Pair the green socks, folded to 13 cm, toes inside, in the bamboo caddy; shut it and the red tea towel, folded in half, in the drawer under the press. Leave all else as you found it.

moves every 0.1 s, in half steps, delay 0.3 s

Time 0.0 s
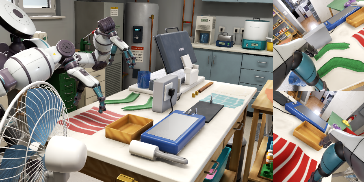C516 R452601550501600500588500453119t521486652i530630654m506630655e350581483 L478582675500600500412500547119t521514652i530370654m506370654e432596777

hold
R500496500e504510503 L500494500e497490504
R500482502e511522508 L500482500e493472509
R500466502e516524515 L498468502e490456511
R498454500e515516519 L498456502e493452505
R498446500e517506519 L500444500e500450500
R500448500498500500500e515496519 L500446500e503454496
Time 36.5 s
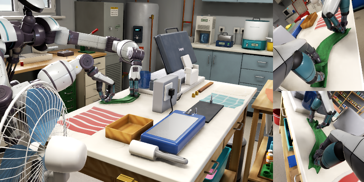C516 R460624644501600500596499527000t522547654i531563655m506560654e346609575 L498625675499600498493502600035t521469654i530414655m506415654e455569807

R553468522494478511500 L491444517498498500500
R557476525494476511500 L480440535496494499500
R558486529492476511500 L470448564494488499500
R558496531492476511500 L457458584490484498500e445472605
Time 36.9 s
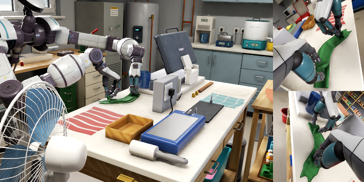C516 R469617647494600496592507540000t522547654i531563655m506560654e358603578 L498619675500600498493502600035t521469654i530414655m506415654e456568807

R551510534492474513500 L451468596488482498500e431468617
R545520533492474513500 L452470592488482498500
R534528529492476511500 L461478573492486499500
R527528522495480509500 L474484549494490501500
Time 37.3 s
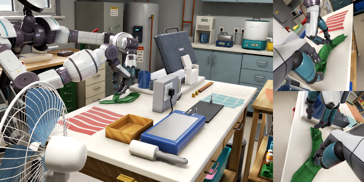C516 R480615652486599490582517555000t522547654i531563655m506560654e374595587 L490609689502600492483508598035t521469654i530414655m506414654e448563822

R518532513495484505500 L486494524
R513530508497488504500
R508516503498494502500
R502506502
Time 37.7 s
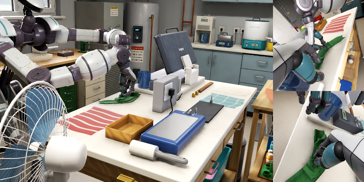C516 R487620658480596482570527567000t522547654i531563655m506560654e386591597 L483604703504599486474514595035t521469654i530414655m506414654e435558841

hold
hold
hold
hold
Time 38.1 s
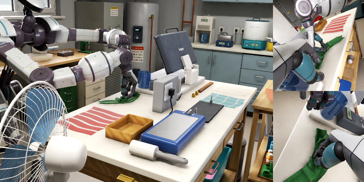C516 R488624659480596480567528569000t522547654i531563655m506560654e388591600 L483604703503599486474514596035t521469654i530414655m506414654e434558842

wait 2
Rt503532486
Rt502523491i498487495m500498498
Rt500501497i498506499m499513500
Rt500485499i499519500m499524502
Rt500480500i499523499m500520501
Rt500481501i499522499m500516501
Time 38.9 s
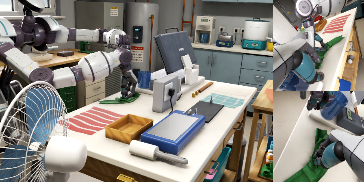C516 R488623659480596480567528569000t522548654i531563655m506560654e387592600 L483604703503599486474514596035t521469654i530414655m506414654e434558842

Rt500492500i499516499m500511500
Ri499512499m500509500
Ri500509500
Ri500506501 L502500500
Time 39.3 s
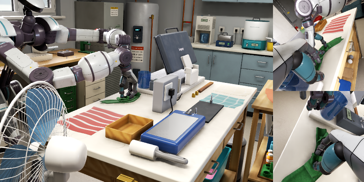C516 R488623659480596480567528569031t521531653i530582654m506582654e388591600 L483604703503599486474514596035t521469654i530414655m506414654e434558842

Rt500506500m500502501
Rt501514498i500496501m500497500
R502504500t502523494i500490499m500493499
R502490500t502522493i500488498m500493498
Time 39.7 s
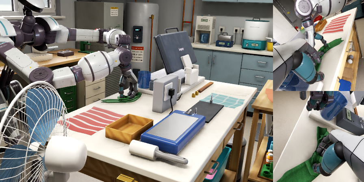C516 R488623659481596480567528569040t522529653i529590652m506588653e387591600 L483604703503599486474514596035t521469654i530414655m506414654e434558842

R498470498t501512497i500492499m500495499e505478493
R489454492502506498500t499499502i501499501m500498501
R478452486503512494500t499491504i501504502
R465468478505520491500
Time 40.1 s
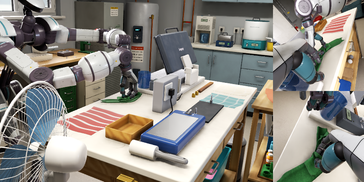C516 R488622659480596480567528569012t523550648i529582652m506583652e388591600 L483604703503599486474514596035t521469654i530414655m506414654e434558842

R456484471508526489500t499494502m500499501
R450498468508530487500t499485503i500502501m500503501
R448498468508530487500t499484502i500503501m500505501
R446498467508528487500i500503501
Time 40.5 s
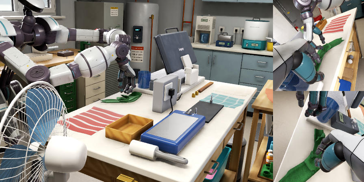C516 R484613656483597483573524564015t523547650i530582653m506581653e384589594 L483604703503599486474514596035t521469654i530414655m506414654e434558842

R446498467508528487500m500503500
R450498470508528487500
R454500473508526489500
R463500478507522491500
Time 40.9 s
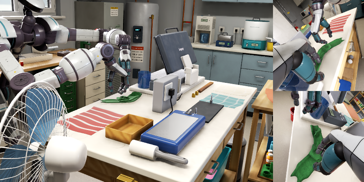C516 R474613650490599492587513547033t521531653i530585654m506585655e369596583 L483604703503599486474514596035t521469654i530414655m506414654e434558842

R474502484505516495500e461508480
R487500492
R496500497500502500500
R500500500
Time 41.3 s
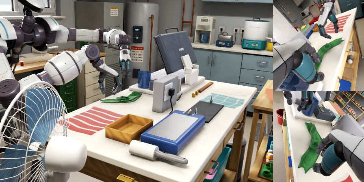C516 R464613644498600499595502530036t521530653i530586655m506586654e355602576 L483604703503599486474514596035t521469654i530414655m506414654e434558842

hold
R500502502t500499500i500501500m500501500
R495514509500506498500t500497500i500503500m500503500
R491528519500510498500
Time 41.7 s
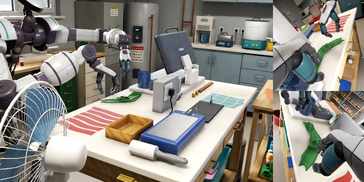C516 R463613643499600500596501527036t521530653i530586655m506586654e352602574 L483604703503599486474514596035t521469654i530414655m506414654e434558842

R488536523500512498500
R489536521500512498500
R492534515498508498500
R497530510498504498500
